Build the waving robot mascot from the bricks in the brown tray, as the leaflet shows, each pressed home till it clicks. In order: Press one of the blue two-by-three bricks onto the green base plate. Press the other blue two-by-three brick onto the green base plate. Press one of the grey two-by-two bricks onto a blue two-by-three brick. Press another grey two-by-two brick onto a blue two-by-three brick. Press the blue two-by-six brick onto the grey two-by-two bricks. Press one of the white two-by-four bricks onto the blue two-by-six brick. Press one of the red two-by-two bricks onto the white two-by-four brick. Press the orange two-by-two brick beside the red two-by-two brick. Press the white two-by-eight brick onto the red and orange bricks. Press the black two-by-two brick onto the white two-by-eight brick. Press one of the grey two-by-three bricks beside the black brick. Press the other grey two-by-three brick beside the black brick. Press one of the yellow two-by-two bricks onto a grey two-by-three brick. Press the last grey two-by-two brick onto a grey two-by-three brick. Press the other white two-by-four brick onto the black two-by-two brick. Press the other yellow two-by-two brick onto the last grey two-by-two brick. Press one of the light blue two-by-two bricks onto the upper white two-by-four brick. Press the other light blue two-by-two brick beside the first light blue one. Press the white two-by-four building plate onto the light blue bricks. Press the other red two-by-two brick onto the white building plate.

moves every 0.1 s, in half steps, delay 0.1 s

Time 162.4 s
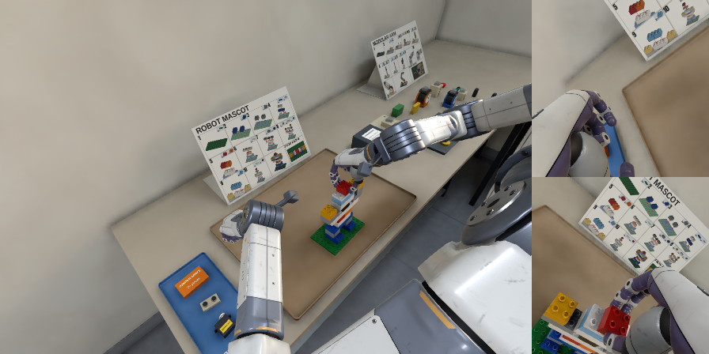C543 R543644390498600501432498574025t515526624i524567626m506567625r490543556l478541551e627617418 L475661361500600500566500425031t516485607i516422608m507456574r490460566l479461560e492610259

R499516502
hold
hold
R499506502t502516496i499491498m500493498
R499500502t501500500i500499500m500499500
R497498501t500498500i500502500m500502500
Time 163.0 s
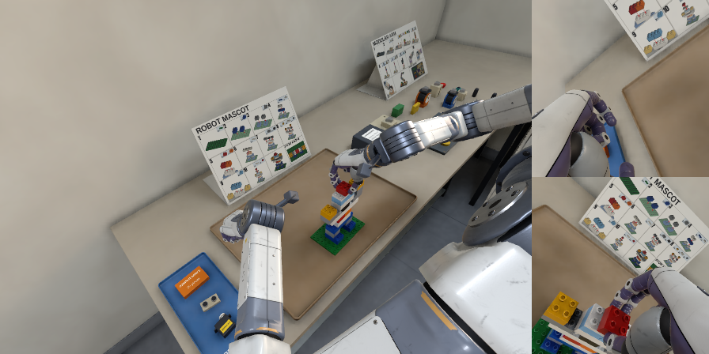C543 R543645390498600501432498574026t515526624i524567626m507567625r490543556l478541551e628618417 L475661361500600500566500425031t516485607i516422608m507456574r490460566l479461560e492610259

Rt500496500i500504500m500504500
R500498500t500491500i500511500m500511500r500499502l500499501
R502494501t500487500i500513500m500513500r500497503l500499504
R502476505t500491500i500509500m500509500r500498506l500499503
R507454515t500496500r500499504l501499506e495480520
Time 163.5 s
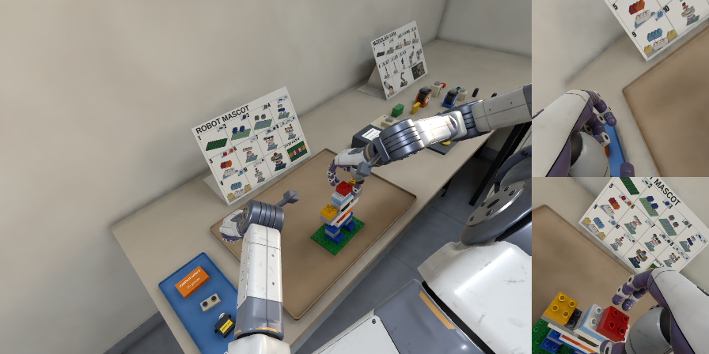C543 R543644390499600501432498574050t515514625i524579626m507579625r490541558l478540553e627618417 L475661361500600500566500425031t516485607i516422608m507456574r490460566l479461560e492610259

R527444543r500500503l501499504e523466536
R547448576t500501500r500500502l501499504e562458545
R563470598r500500502l500500502e601456544
R567492604498502499500r500500502e617454535
R568512607r500500502l500500501e623450524
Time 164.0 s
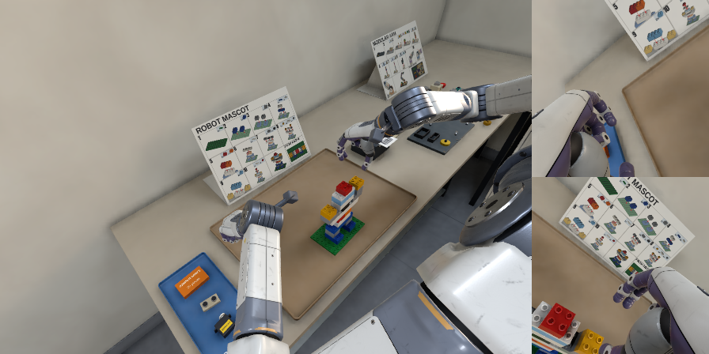C543 R553633406499600501432498574053t515513624i524580626m507581625r490540563l479539559e638610426 L475661361500600501566500425031t516485607i516422608m507456574r490460566l479461560e492610259

R566522606r500500502
R565530605r500500502
R565534605
R565538604500502500500
R565542604
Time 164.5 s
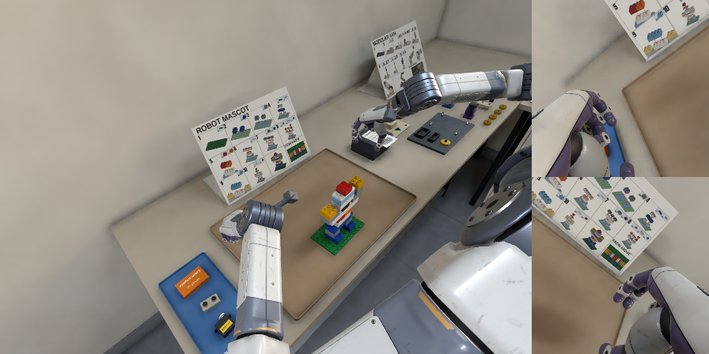C543 R570640432499600500433499574053t515513624i524580626m507581625r490540566l479539560e667598428 L475661361500600501566500425031t516485607i516422608m507456574r490460566l479461560e492610259

R558540593
R549538579
R535532557500502500500
R523526536
R511514517
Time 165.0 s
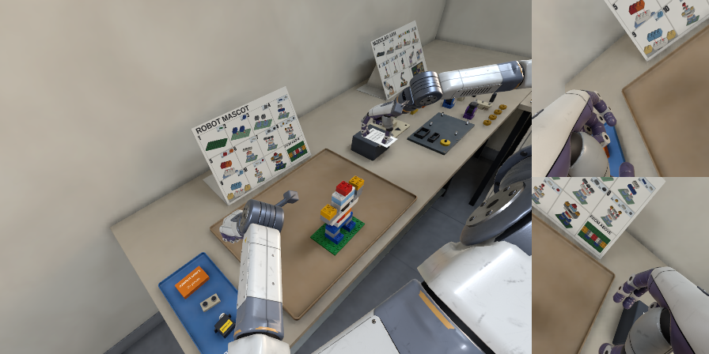C543 R582649451500600500434500575053t515513624i524580626m507581625r490540566l479539560e681589426 L475661361500600500566500425031t516485607i516422608m507456574r490460566l479461560e492610259

R504506506
hold
R500500500
hold
hold
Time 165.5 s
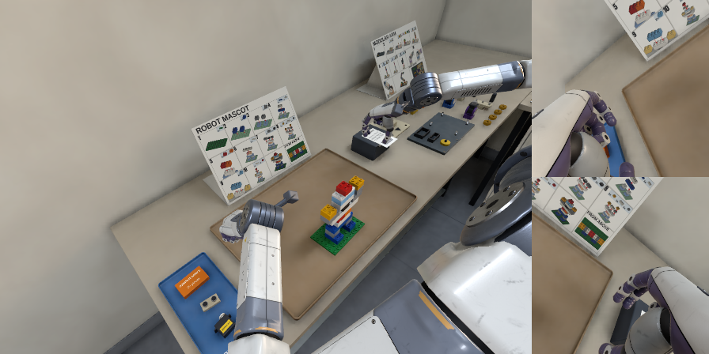C543 R583650453500600500434500575053t515513624i524580626m507581625r490540566l479539560e682588425 L475661361500600500566500425031t516485607i516422608m507456574r490460566l479461560e492610259

hold
hold
hold
hold
hold
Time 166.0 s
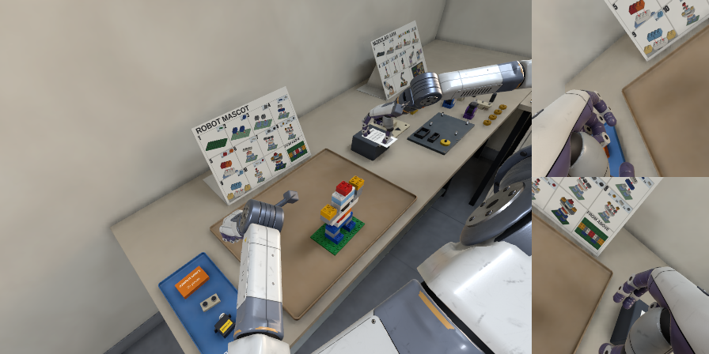C543 R583650453500600500434500575053t515513624i524580626m507581625r490540566l479539560e682588425 L475661361500600500566500425031t516485607i516422608m507456574r490460566l479461560e492610259

done
